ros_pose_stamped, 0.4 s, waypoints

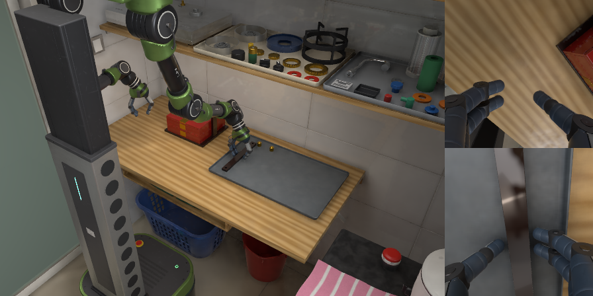R 512 -276 21, 0 3 -100, 1 100 3, 37, tips 0 -28 145, 12 27 147, -12 27 147. L 364 197 169, 0 0 -100, 67 -74 0, 38, tips 0 28 146, 12 -27 146, -12 -27 147. Base. Camera -796 -1097 1183, 66 47 -59, 57 -82 -1
right_pose: {position: {x: 0.5115, y: -0.2761, z: 0.0212}, orientation: {x: 0.004, y: 1.000, z: 0.017, w: 0.002}}
right_gripper: {position: 0.0370}
right_thumb: {thumb_x: 0.0000, thumb_y: -0.0276, thumb_z: 0.1450}
right_index: {index_x: 0.0115, index_y: 0.0265, index_z: 0.1466}
right_middle: {middle_x: -0.0115, middle_y: 0.0266, middle_z: 0.1467}
left_pose: {position: {x: 0.3636, y: 0.1966, z: 0.1685}, orientation: {x: -0.933, y: -0.359, z: 0.001, w: 0.001}}
left_gripper: {position: 0.0375}
left_thumb: {thumb_x: 0.0000, thumb_y: 0.0277, thumb_z: 0.1459}
left_index: {index_x: 0.0115, index_y: -0.0269, index_z: 0.1464}
left_middle: {middle_x: -0.0115, middle_y: -0.0269, middle_z: 0.1469}
base: {forward: 0.0000, left: 0.0000, turn_left: 0.000}

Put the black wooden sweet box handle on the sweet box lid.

right_pose: {position: {x: 0.5115, y: -0.2761, z: 0.0192}, orientation: {x: 0.003, y: 1.000, z: 0.016, w: 0.002}}
right_gripper: {position: 0.0258}
right_thumb: {thumb_x: 0.0000, thumb_y: -0.0214, thumb_z: 0.1456}
right_index: {index_x: 0.0115, index_y: 0.0200, index_z: 0.1467}
right_middle: {middle_x: -0.0115, middle_y: 0.0201, middle_z: 0.1467}
left_pose: {position: {x: 0.3641, y: 0.1966, z: 0.1685}, orientation: {x: -0.933, y: -0.359, z: 0.001, w: 0.001}}
left_gripper: {position: 0.0374}
left_thumb: {thumb_x: 0.0000, thumb_y: 0.0283, thumb_z: 0.1457}
left_index: {index_x: 0.0115, index_y: -0.0267, index_z: 0.1463}
left_middle: {middle_x: -0.0115, middle_y: -0.0266, middle_z: 0.1469}
base: {forward: -0.0001, left: -0.0001, turn_left: 0.000}
